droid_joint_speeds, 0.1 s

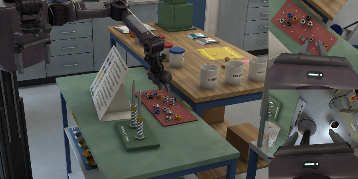R joints -20 142 48 117 -77 49 155, 396 -199 468, 0 0 -100, 0 -100 0, 110. L joints 93 57 -119 79 -76 -21 25, 493 515 154, 0 50 -86, 100 -1 0, 34. Torso joints 829. Base. Camera 1398 -1026 924, -53 75 -40, 82 58 0

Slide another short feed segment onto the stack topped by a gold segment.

[0.00, 0.00, 0.00, 0.00, 0.00, 0.00, 0.00, 0.00, -0.34, -0.27, 0.05, -0.66, 0.06, 0.25, 0.28, 0.69, 0.000, 0.000, 0.000, 0.00]
